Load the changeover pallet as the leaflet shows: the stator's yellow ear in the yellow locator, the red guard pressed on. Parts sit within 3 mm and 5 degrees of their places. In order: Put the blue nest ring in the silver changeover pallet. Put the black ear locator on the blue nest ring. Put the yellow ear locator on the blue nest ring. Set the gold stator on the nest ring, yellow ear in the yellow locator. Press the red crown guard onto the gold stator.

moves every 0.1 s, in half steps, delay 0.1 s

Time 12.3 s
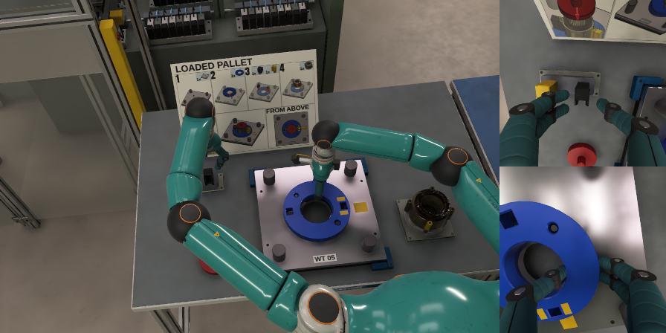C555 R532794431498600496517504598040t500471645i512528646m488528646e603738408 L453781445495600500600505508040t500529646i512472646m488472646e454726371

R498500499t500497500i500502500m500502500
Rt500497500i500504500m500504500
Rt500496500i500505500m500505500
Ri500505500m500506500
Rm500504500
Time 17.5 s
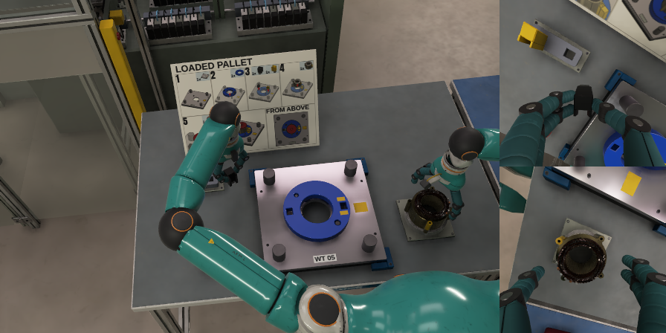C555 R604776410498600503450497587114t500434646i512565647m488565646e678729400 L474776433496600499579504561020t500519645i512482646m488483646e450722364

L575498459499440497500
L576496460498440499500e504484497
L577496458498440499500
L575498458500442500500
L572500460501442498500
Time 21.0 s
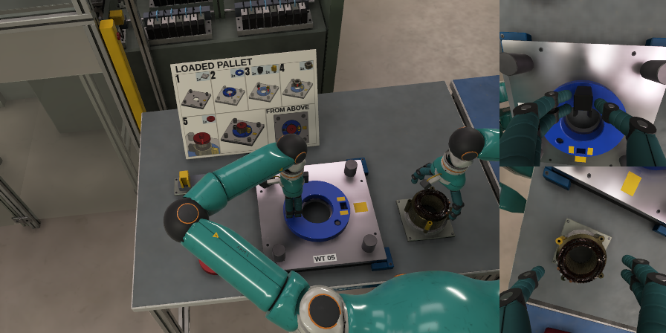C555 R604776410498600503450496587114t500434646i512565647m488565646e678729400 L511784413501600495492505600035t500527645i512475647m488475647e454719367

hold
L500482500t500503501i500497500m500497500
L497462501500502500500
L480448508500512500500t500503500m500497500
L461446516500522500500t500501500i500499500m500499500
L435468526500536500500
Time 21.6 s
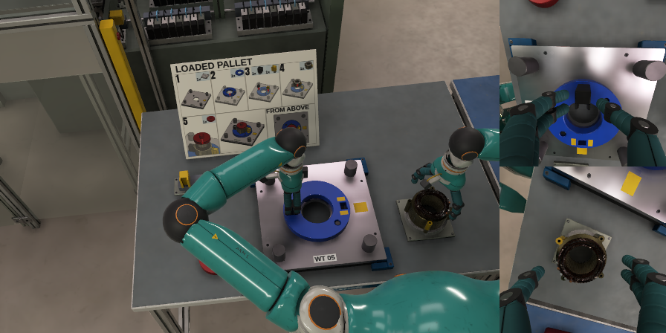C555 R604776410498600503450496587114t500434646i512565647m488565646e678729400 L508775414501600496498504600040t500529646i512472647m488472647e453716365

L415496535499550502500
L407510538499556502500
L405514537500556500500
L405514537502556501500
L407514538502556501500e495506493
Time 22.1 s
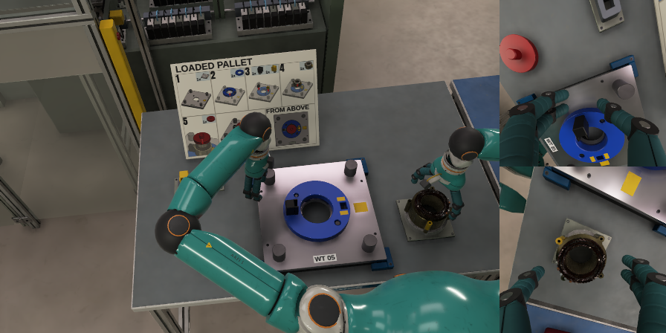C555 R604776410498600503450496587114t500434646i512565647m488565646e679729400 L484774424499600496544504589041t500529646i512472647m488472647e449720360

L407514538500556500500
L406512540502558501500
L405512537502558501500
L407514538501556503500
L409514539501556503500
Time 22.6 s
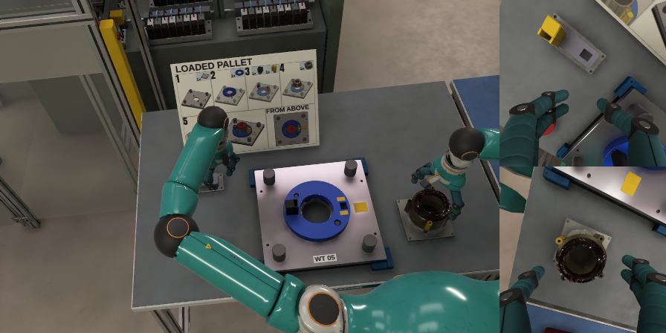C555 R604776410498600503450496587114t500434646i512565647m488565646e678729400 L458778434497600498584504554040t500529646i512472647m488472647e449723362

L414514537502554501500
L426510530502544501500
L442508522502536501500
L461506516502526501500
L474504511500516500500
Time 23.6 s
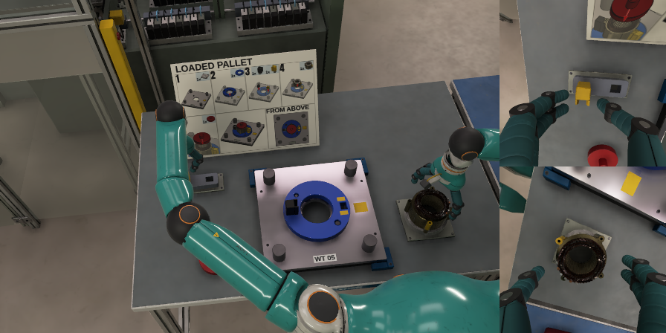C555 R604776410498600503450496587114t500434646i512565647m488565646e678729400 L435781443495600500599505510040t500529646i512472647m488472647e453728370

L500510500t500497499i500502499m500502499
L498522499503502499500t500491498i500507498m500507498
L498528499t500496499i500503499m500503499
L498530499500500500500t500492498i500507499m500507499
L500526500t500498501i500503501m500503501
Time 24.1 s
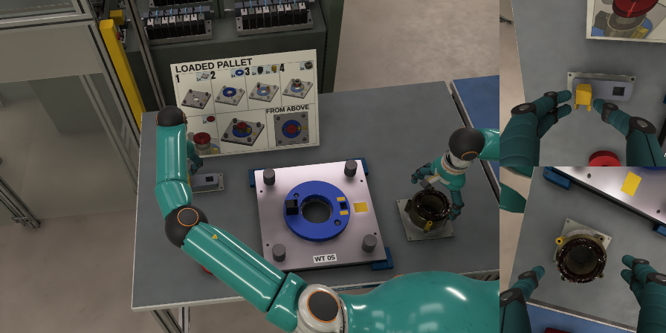C555 R604776410498600503450496587114t500434646i512565647m488565646e678729400 L435787443496600501599504509030t500523644i512476645m488476645e452730369

L500518500
L498508499t500501502i500503501m500503501
Lt500503501i500504501m500504501
L500500500i500504500m500505500
Li500505500m500505500
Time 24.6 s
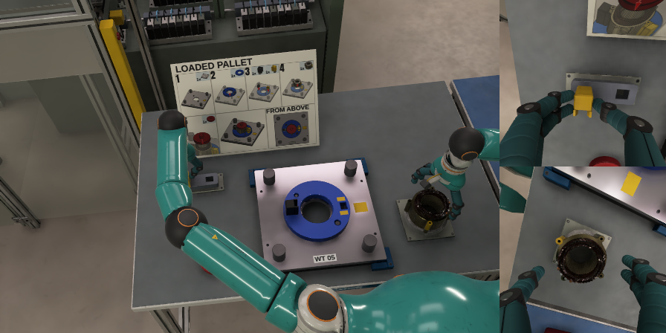C555 R604776410498600503450496587114t500434646i512565647m488565646e678729400 L435789443496600501599504510025t500524646i512481647m488481647e452731369

Li500506500m500506500
Li500502500m500501500
Lt500488496i500507497m500508497
Lt500478491i500514493m500514493
Lt500471487i500520491m500520491
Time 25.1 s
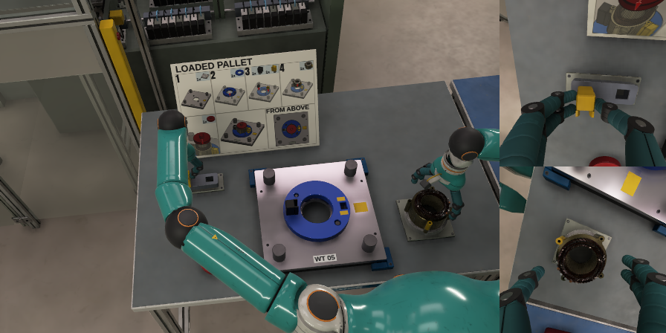C555 R604776410498600503450497587114t500434646i512565647m488565646e678729400 L435789443496600501599504510021t500523645i512485646m488484646e452731369

L500488500t500473488m500520491
L500474500
L500458500i500520491e504478500
L500450500
L500452500
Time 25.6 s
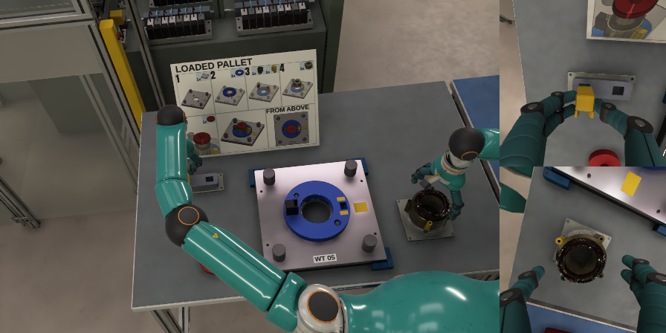C555 R604776410498600503450496587114t500434646i512565647m488565646e678729400 L435781443496600501599504510020t500522645i512485646m488485646e453727370

L500462500
L500478500
hold
hold
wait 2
L518496496500508500500
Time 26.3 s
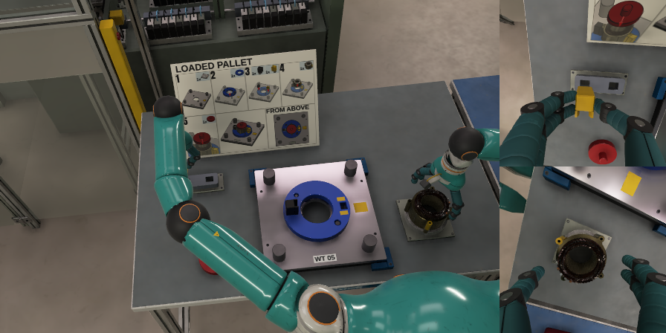C555 R604776410498600503450497587114t500434646i512565647m488565646e678729400 L435776443496600501599504510020t500522645i512485646m488485646e453726370

L539492490500516500500
L560486483500524500500
L580484480501532498500
L592480477499538497500
L598480476499540497500
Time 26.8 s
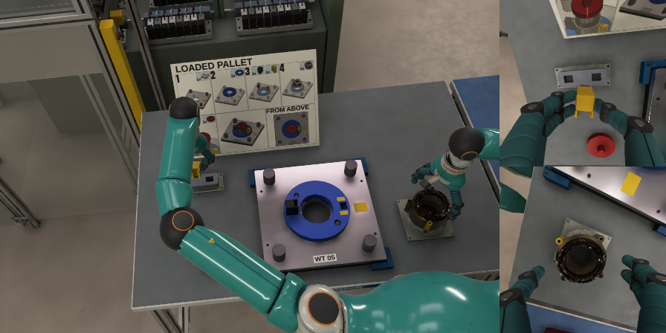C555 R604776410498600503450497587114t500434646i512565647m488565646e678729400 L450774439496600502599504488020t500522645i512485646m488485646e450723363

L600480475499542497500
L600480475499542497500e504482497
L601480477498540499500
L602480476498540499500
L602480476499542497500
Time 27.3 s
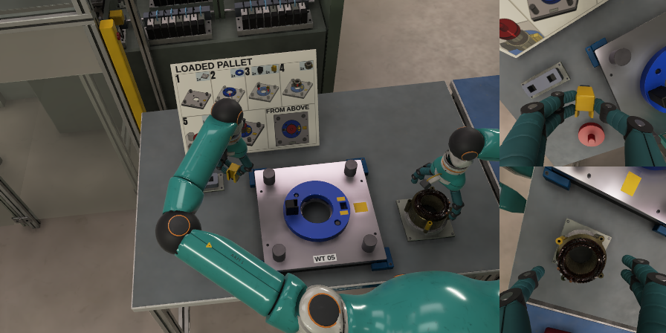C555 R604776410498600503450497587114t500434646i512565647m488565646e678729400 L478768433497600503587504450020t500522645i512485646m488485646e451719363

L600480475499542497500
L600484475498542499500
L600486475498542499500e527486531
L602490476499542497500e530486533
L602496476499542497500e535490538
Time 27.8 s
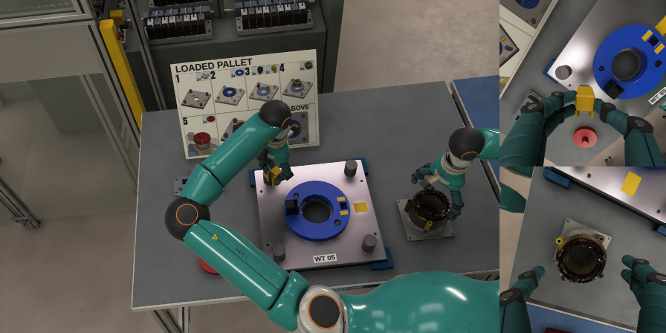C555 R604776410498600503450496587114t500434646i512565647m488565646e678729400 L506764425499600503560503420020t500522645i512485646m488485646e457716371

L600510475498540499500
L599516476498540499500
L595530476498538499500
L588540477500536500500
L573540481500530500500
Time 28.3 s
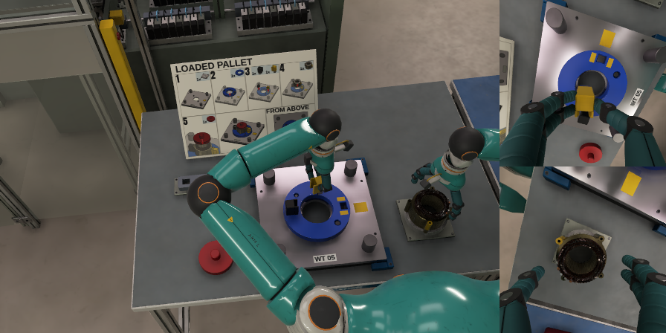C555 R604776410498600503450496587114t500434646i512565647m488565646e678729400 L533769419500600503525503403020t500522645i512485646m488485646e469718384

L556532486499524497500e533508528
L539522490499516497500
L526514493501510498500
hold
L503500499
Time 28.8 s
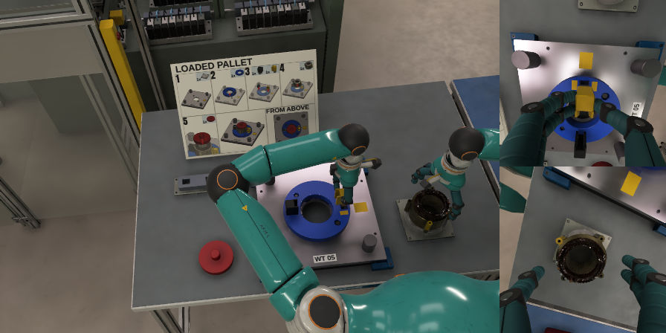C555 R604776410498600503450497587114t500434646i512565647m488565646e678729400 L546776416501600503508503400020t500522645i512485646m488485646e475720389

hold
hold
hold
L501510503499500502500
L500522504
L501526503497500501500
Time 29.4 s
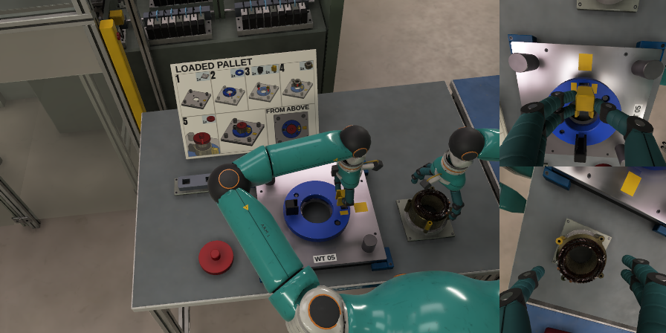C555 R604776410498600503450496587114t500434646i512565647m488565646e678729400 L546779416500600502508502400020t500522645i512485646m488485646e475721390

L502526501
L500524500
L498520499
L500512500
L500504500
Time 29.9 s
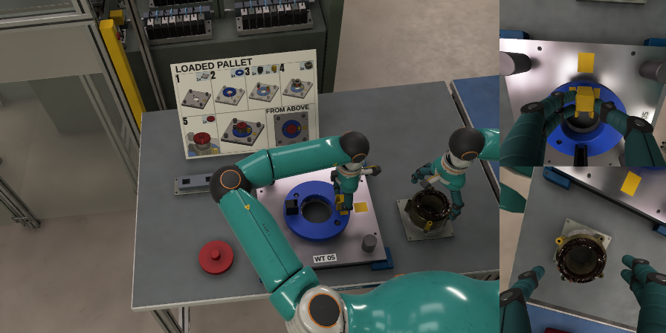C555 R604776410498600503450496587114t500434646i512565647m488565646e678729400 L546784416500600502508502400020t500522645i512485646m488485646e476724390

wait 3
L500502500t500487495i500510496m500511496
L500500500t500501500i500501500m500501500
L500498500t500502500i500499500m500499500
Lt500502500i500497500m500497500
L500500500t500503500i500496500m500496500
Lt500504500i500492500m500492500
Lt500504500
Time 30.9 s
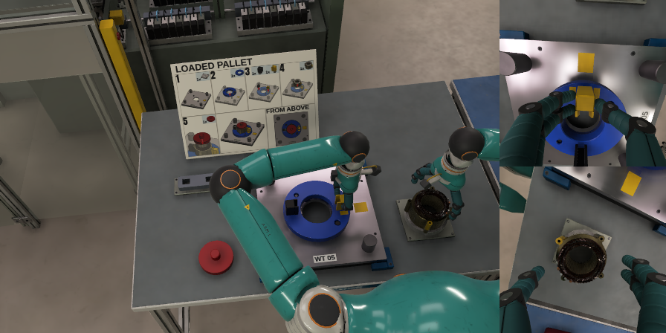C555 R604776410498600503450496587114t500434646i512565647m488565646e678729400 L546784416500600501508501400027t500526645i512481646m488481646e476724390

Lt500501500
Lt500499500
hold
R500502500t500503500i500496500m500496500 L500498500t500503500i500495500m500495500
R500514500t500507501i500494501m500494501 L500482500
R502530501t500503500i500497500m500497500 L496464498
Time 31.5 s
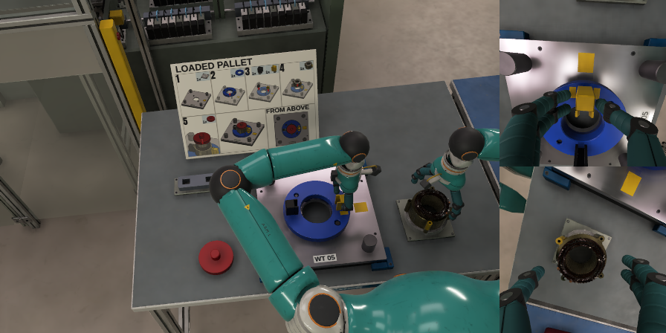C555 R604776410498600503450496587111t500436646i512563647m488563646e679729400 L546783416500600501508501400038t500528645i512473646m488473647e476723390

R503546499498500499500t500508501i500494501m500493501 L479448494500498500500
R501554498t500499500i500501500m500501500 L458444485500496500500i500501500m500501500
R500554500t500503501i500496501m500496501 L432464475500496500500t500496500i500504500m500504500e445478450
R500546500t500496499i500502499m500503499e504518500 L411486468500496500500t500499500i500501500m500502500e429488432
R498534499 L401498465498494499500t500495499i500504499m500504499
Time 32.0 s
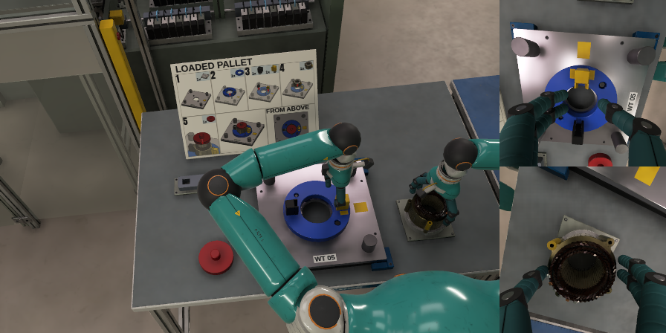C555 R605789411498600502450498587101t500440647i512559647m488559647e679736401 L534772412500600502511502401040t500529645i512472646m488472647e464718379

R500522500m500503499 L401500465498494499500t500501500i500499500m500499500
R501514498 L403506466497494501500
Ri500501500 L404508464499494502500t500502501
L404510464499494502500
L403516466497494501500
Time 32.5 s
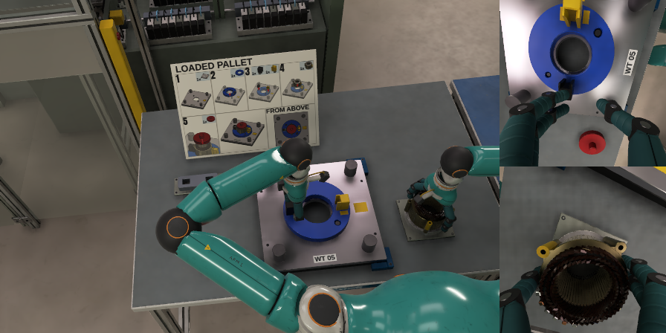C555 R605794410498600502450497587106t500438645i512561646m488561646e680737401 L507773402500600502516502401040t500529645i512472646m488472647e446720354

L405522467498494499500
L406526468500494500500
L407530466499494502500
L409536467
L411538468500496500500
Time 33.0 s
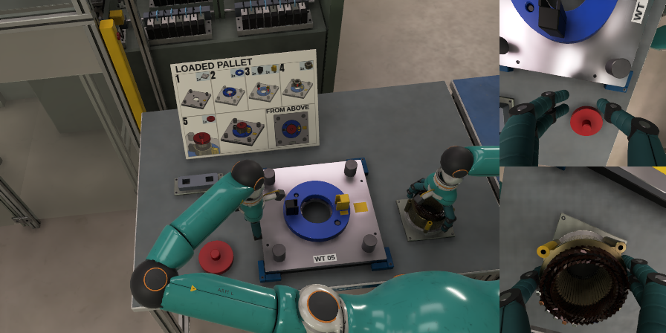C555 R605793410498600502450497587107t500437645i512561646m488561646e680737401 L481780393501600501522500402040t500529645i512472646m488472647e440719328

L414536470500494500500
L428530474e502500447
L446526479499496502500
L462518487
L473512491
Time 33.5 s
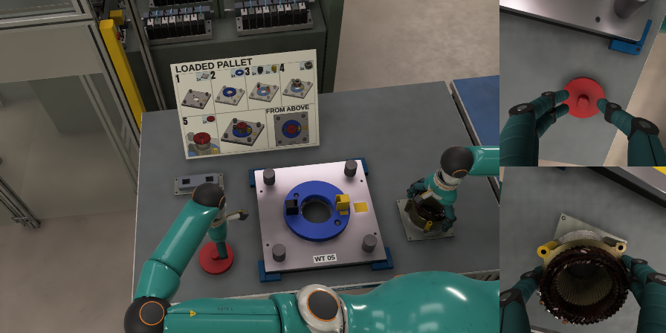C555 R605793410498600502450497587107t500437645i512561646m488561646e680737401 L461789386500600500526500403040t500529645i512472646m488472647e441719315

hold
L496500498
L500500500
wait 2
Rt500509500i500491500m500491500
Rt500513500i500487500m500487500
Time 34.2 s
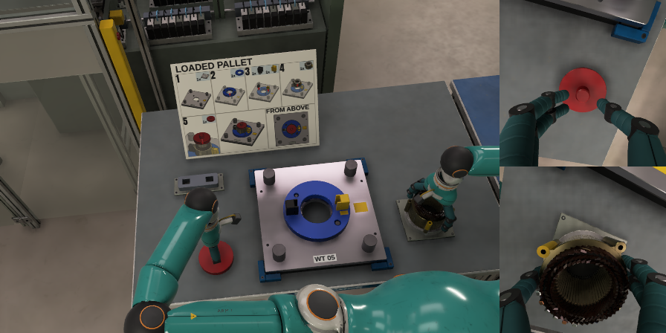C555 R605793410498600502450497587104t500439645i512560646m488560646e679737401 L459790385500600500526500403040t500529645i512472646m488472647e441718314

Ri500488500m500487500
Rt500500501i500499500m500499500
Rt500508501i500492501m500491501
Rt500521501i500483501m500483501
Rt500530499i500476500m500475500
hold
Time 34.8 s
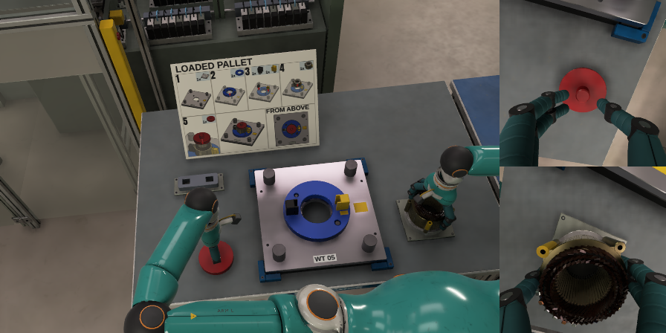C555 R605793410498600502450497587092t500445646i512554647m488554646e679737401 L459790385500600500526500403040t500529645i512472646m488472647e441718314

Rt500532497i500474499m500473499
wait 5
R500496500
R500492500
R500488500
R500484500
R500478500
R499474502
R497470501
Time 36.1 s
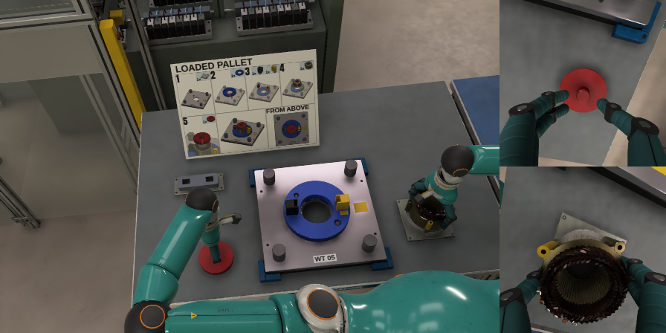C555 R605792411498600502450498587092t500445646i512554647m488554647e679737401 L459790385500600500526500403040t500529645i512472646m488472647e441719314

R498470499
R500452500
R500448500
R498452499
R499464497
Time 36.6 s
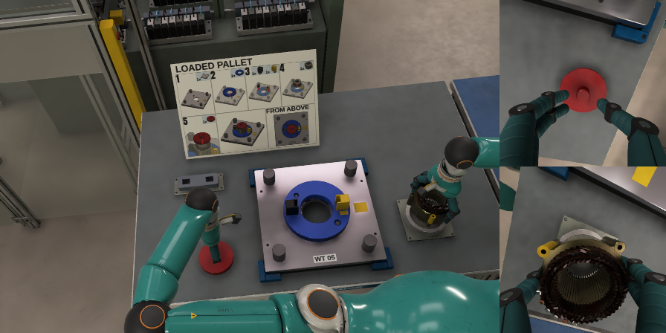C555 R605784410498600502450498587092t500445646i512554647m488554647e679733400 L459790385500600500526500403040t500529645i512472646m488472647e441718314

R500466500
R501472498
R501478498
hold
R498488499
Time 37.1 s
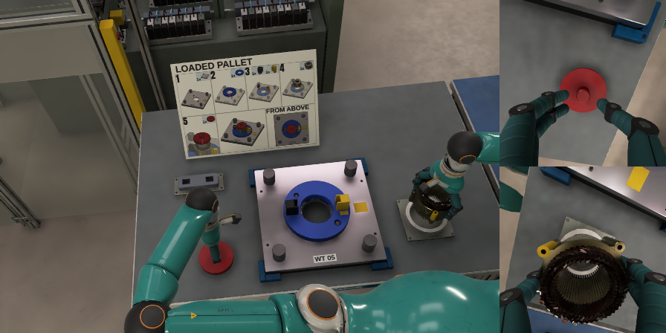C555 R605780410498600502450497587092t500445646i512554647m488554647e679731400 L459790385500600500526500403040t500529645i512472646m488472647e441718314

hold
hold
hold
R494486499500496500500
R487484498502492501500
R480482499502486501500
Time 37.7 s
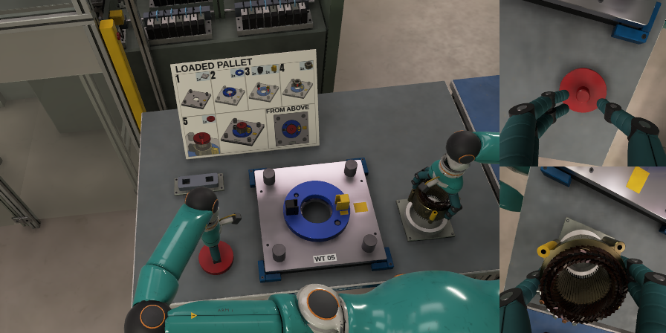C555 R603780411498600502448497585092t500445646i512554647m488554647e678731401 L459790385500600500526500403040t500529645i512472646m488472647e441719314

R475480501500482500500
R469480500500478500500
R464478500503474499500
R460476500504470500500
R454474501504468502500e457490519
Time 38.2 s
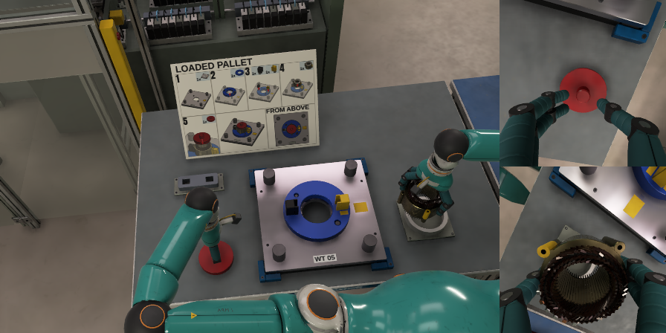C555 R595777411497600503430496571092t500445646i512554647m488554647e669731406 L459790385500600500526500403040t500529645i512472646m488472647e441719314

R451474500502466501500e457490519
R451472500502464501500e455492518
R452472502502464501500e454490515
R452474502502466501500e455490513
R451474500504466502500e453492512
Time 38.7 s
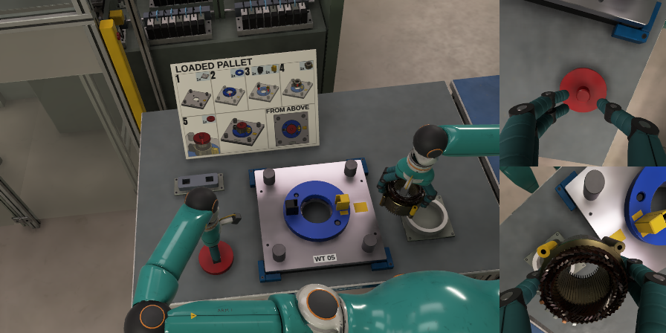C555 R581773412496600503410495544092t500445646i512554647m488554647e656730411 L459790385500600500526500403040t500529645i512472646m488472647e441718314

R451478500504464502500e454494510
R450478501504464502500e455492509
R452478502502464501500e456492507
R453482501502466501500e454496506
R453480501504466502500e455494504
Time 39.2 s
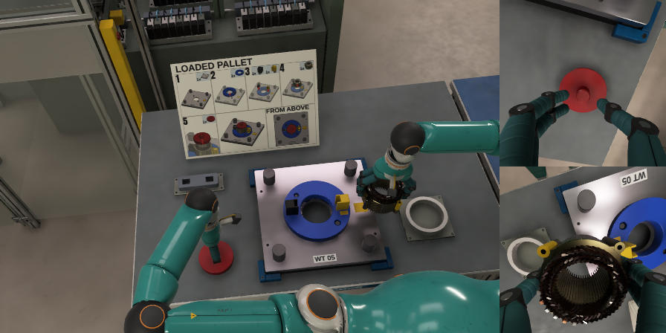C555 R567771413494600503401494510092t500445646i512554647m488554647e643730413 L459790385500600500526500403040t500529645i512472646m488472647e441719314

R451484500504464502500e456494502
R451484500501464503500e459498502
R453486501501464503500e455494500
R453488503502466501500e458496499
R452486502504466502500e454496497
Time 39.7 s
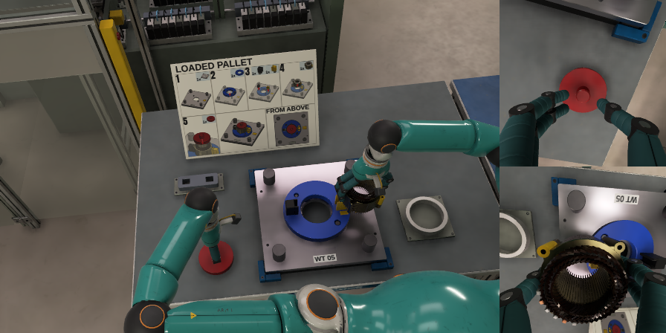C555 R554770413492600501403492476092t500444646i512554647m488554647e630730414 L459790385500600500526500403040t500529645i512472646m488472647e441719314

R451484500503464504500e457498496
R453484501501464503500e458494494
R453486501501466503500e459494493
R454486501501466503500e455492491
R457486501501466503500e458490490
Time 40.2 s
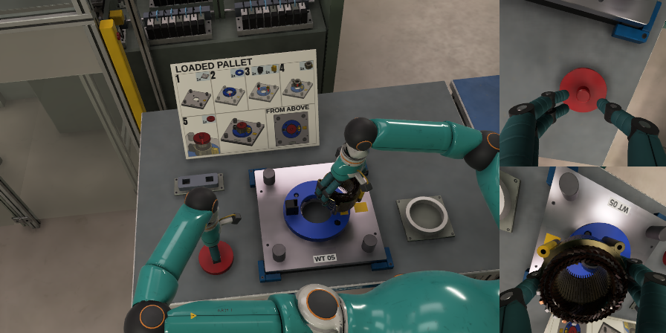C555 R540769414490599499417491445092t500444646i512554647m488554647e618730412 L459790385500600500526500403040t500529645i512472646m488472647e441718314

R462486501502470501500e462496490
R466486501501476503500e469498491
R472486502501480503500e473492491
R478486500502484501500e478492491
R483486498502488501500e481494493
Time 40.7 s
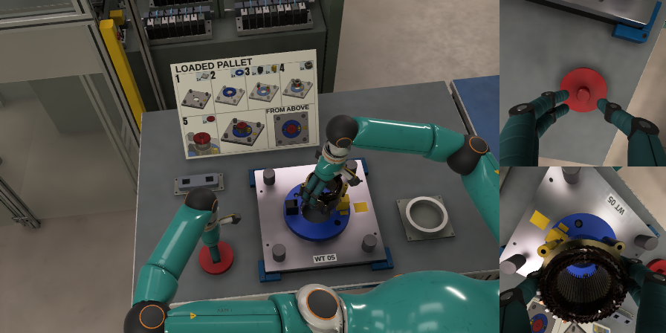C555 R531769415489599497432490427092t500444646i512554647m488554647e609730410 L459790385500600500526500403040t500529645i512472646m488472647e441719314

R487486498502490501500e488492494
Re497490496
hold
hold
hold
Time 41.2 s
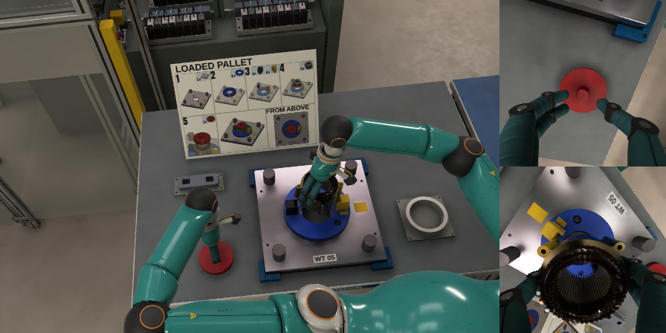C555 R529769415489599497435490424092t500444646i512554647m488554647e607730409 L459790385500600500526500403040t500529645i512472646m488472647e441719314

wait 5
R502486496
hold
hold
hold
R501498498498500499500
R501508498499498497500e496502498
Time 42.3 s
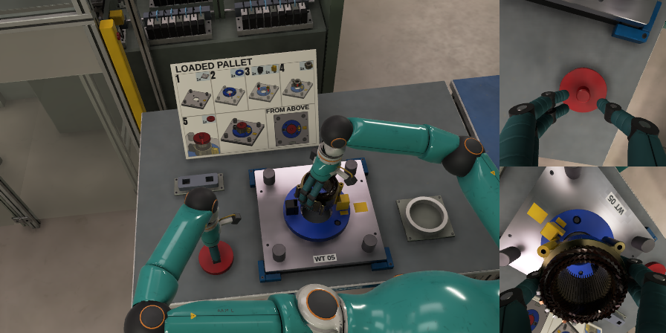C555 R529769415489599497435490424092t500444646i512554647m488554647e607731409 L459790385500600500526500403040t500529645i512472646m488472647e441719314

R501514498e500506500
R501512498e504508502
R504508497e504506502
R505500498e508502502
R507500499e508502502
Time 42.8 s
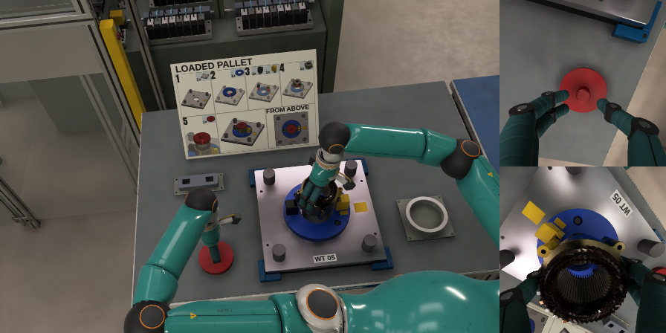C555 R529775414490599496436491424092t500444646i512554647m488554647e608734410 L459790386500600500526500403040t500529645i512472646m488472647e441719314

R507504499e505502503
R501504498500500496500e495498497
R496510498501500489500e479498492
R495512497502500487500e474498489
R496514498501500489500e478502491
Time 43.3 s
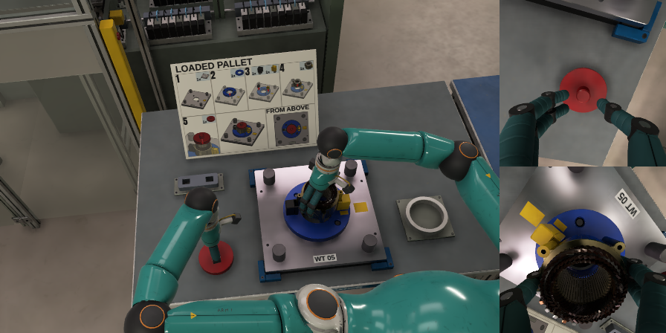C555 R530781414495600496435494424092t500445646i512554647m488554647e605736409 L459790385500600500526500403040t500529645i512472646m488472647e441719314

R498514499e487504495
R501512498e500506500
R502512496e502506501
R505514496e504508502
Re502500501
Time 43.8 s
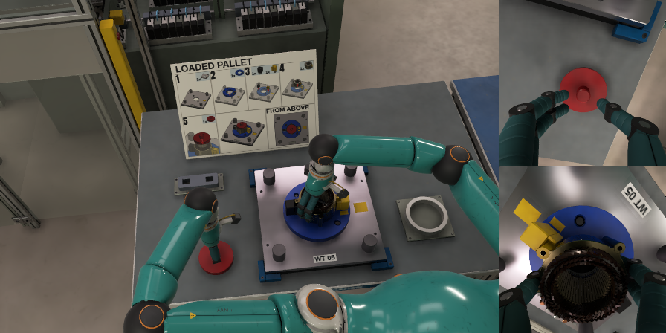C555 R529787414499600497435497424092t500445646i512554647m488554647e603738408 L459790385500600500526500403040t500529645i512472646m488472647e441719314

R501496498
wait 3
R501502498t500516500i500487500m500486500
R501498498t500501500i500500501m500500501
Rt500499500i500502500m500502500
Rt500498500i500503500m500503500
Rt500497500i500503500m500503500
Rt500496500i500504500m500504500
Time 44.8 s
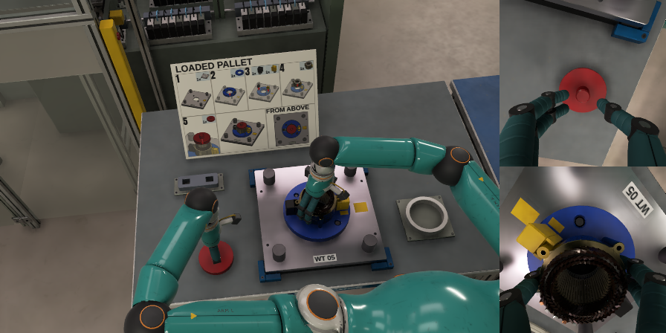C555 R529787414499600497435497424101t500440645i512558647m488558647e603738408 L459790385500600500526500403040t500529645i512472646m488472647e441719314

Ri500503500m500502500
Rt500499500
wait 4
R499500502
hold
hold
hold
R500480500t500498500i500503500m500503500 L499510497t500495500i500504500m500505500
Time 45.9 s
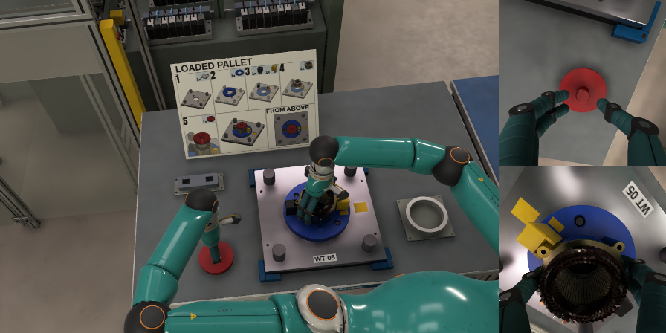C555 R529787414499600497435497424103t500439645i512559647m488559647e603738408 L459790385500600500526500403040t500529645i512472646m488472647e441719314

R500458500e497470496 L499522497499498497500
R503434499t500498500e496458495 L499528497t500495500i500504500
R507420495e498450495 L500528500t500497499
R524426474501500498500 L500524500t500488496i500509498m500509497
R547438452e543458508 L500516500t500495500i500504500m500505500
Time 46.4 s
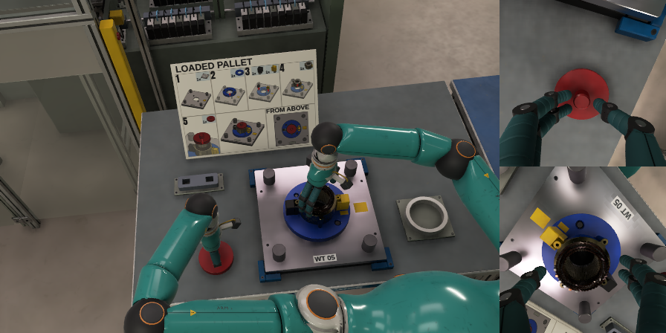C555 R532770412499600497435497424107t500437645i512562647m488561647e604728407 L459797385501600500527499404027t500522644i512477646m488478646e441719315

R565466434e563464514 L501510498i500504500
R571484426e567474514 Lt500503502i500499501m500498501
R574494421501500498500 Lt500491497i500507498m500506498
R574494421 Lt500481491i500515494m500514494
R573494423 Lt500474487i500521492m500521492
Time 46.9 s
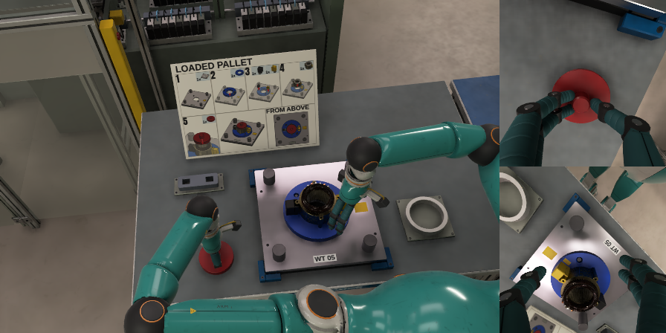C555 R551764392499600500436499424108t500437645i512562647m488561647e621721411 L459798385501600500527499404017t500516644i512482646m488483645e441719315

R571494426 Lt500477489
R562496435499502497500
R549498448 Lm500518493
R532498463e515486497
R521498477
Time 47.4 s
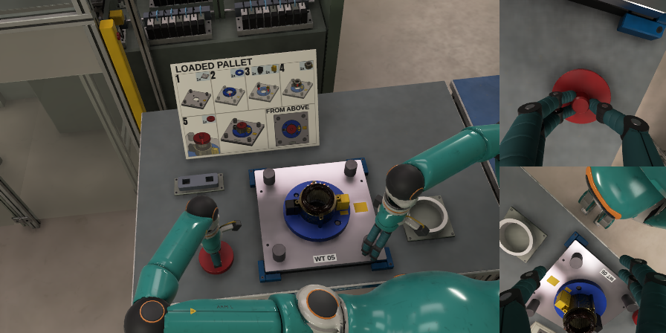C555 R566763376500600500435500424108t500437645i512562647m488561647e630719411 L459798385501600500527500404015t500516644i512483645m488484645e441719315

R510500489
hold
R500500500
hold
hold
L500486500
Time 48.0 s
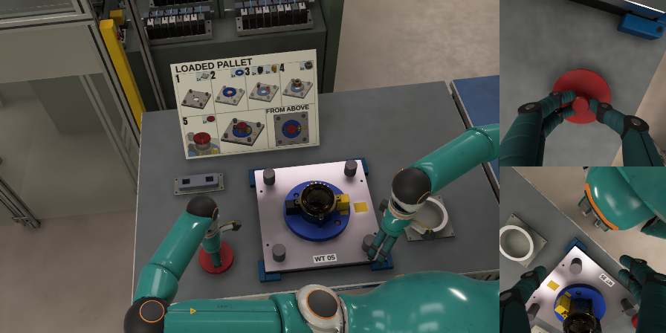C555 R567763375501600499435500424108t500437645i512562647m488561647e631718411 L459798385501600500527500404015t500516644i512483645m488484645e441719315

L499470502
L499452502
L500442500
L500444500
L500456500
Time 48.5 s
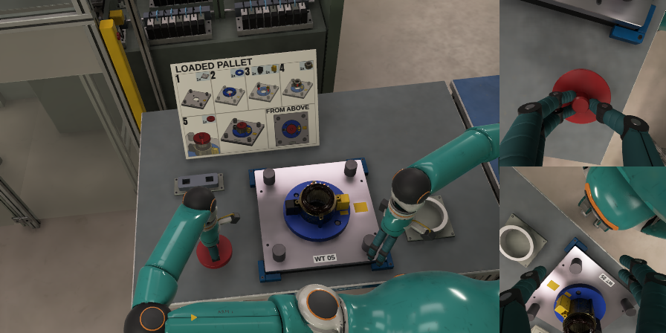C555 R567763375501600499435500424108t500437645i512562647m488561647e631718411 L459785385501600500527500404015t500516644i512483645m488484645e441718313

L500476500
hold
hold
hold
hold
L515494505
